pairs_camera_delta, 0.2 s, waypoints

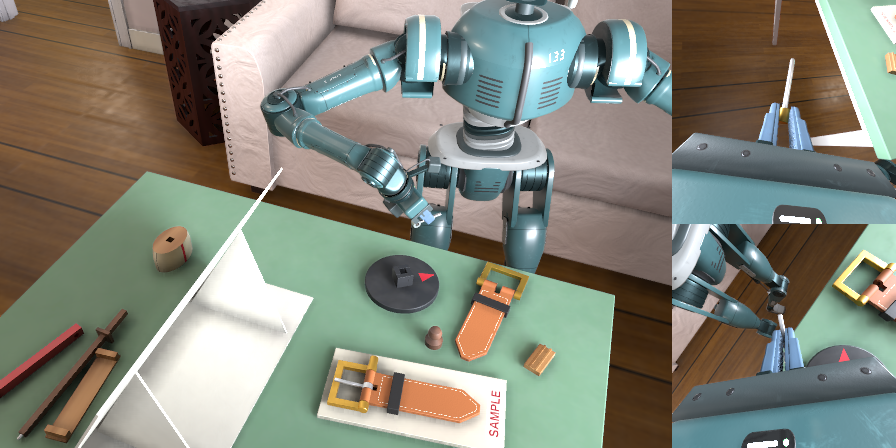R 193 -17 1336, 54 43 73, 41 62 -67, 5. L 741 215 1104, -48 87 7, -74 -45 49, 15. Base. Camera 979, 0 -74 -67

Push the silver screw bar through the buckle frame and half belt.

R: position x=+38 y=+20 z=-19 rotation rx=+0.0 ry=-6.3 rz=-5.7 grip=-5 | L: position x=-40 y=-7 z=+15 rotation rx=-0.2 ry=+8.2 rz=+8.1 grip=-15
